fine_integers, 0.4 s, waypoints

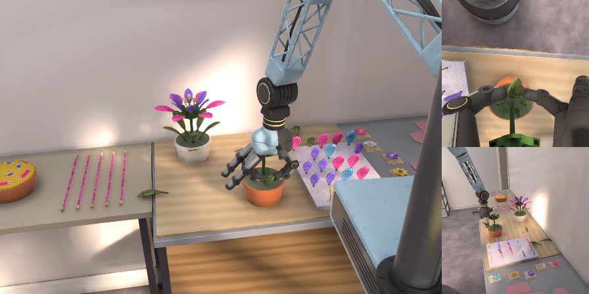R 607 263 124, -1 7 -100, -7 100 7, 25, tips 0 -27 158, 30 119 162, 0 22 161, -30 121 160. Camera -433 467 864, 86 -6 -51, -9 -100 -3
60709,26286,12364,1125,-31326,-1027,2535,0,-2663,15765,3034,11884,16222,0,2202,16056,-3034,12054,16021

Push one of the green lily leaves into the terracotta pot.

60715,26286,12331,1122,-31323,-1022,3298,0,-3150,15767,3034,11844,16249,0,2709,16043,-3034,12075,16002
